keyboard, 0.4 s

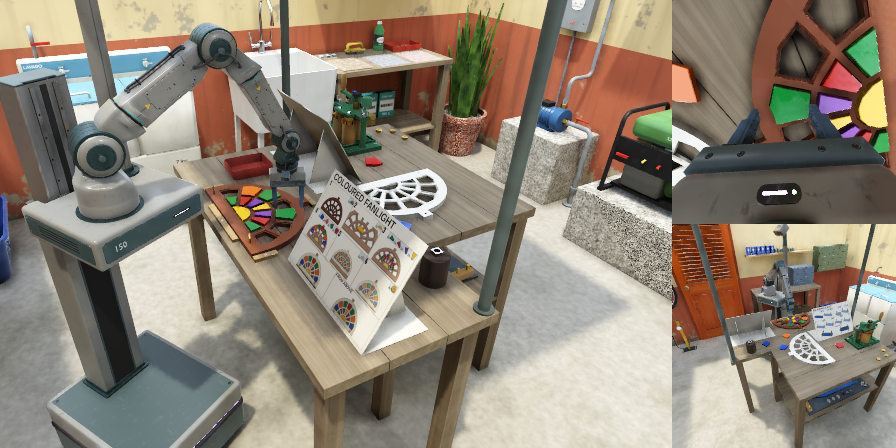R -132 807 1414, 1 100 0, -99 1 -12, 71. Base. Camera 870, 1 53 85, 100 -3 0

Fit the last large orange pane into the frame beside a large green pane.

> d58 r21 s10 q21 z18
